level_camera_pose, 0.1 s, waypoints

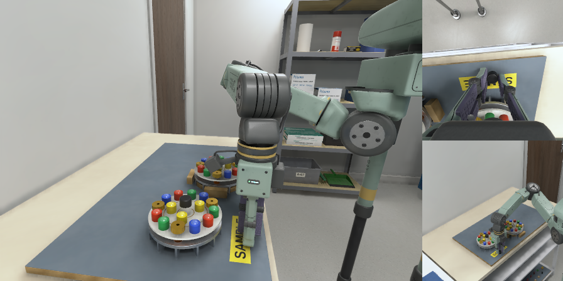R 77 275 346, 0 100 0, -22 0 -98, 22. Base. Camera 315, 1 28 96, 100 -2 0
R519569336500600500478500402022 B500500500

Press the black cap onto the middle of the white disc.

R519569336500600500479500402000 B500499500
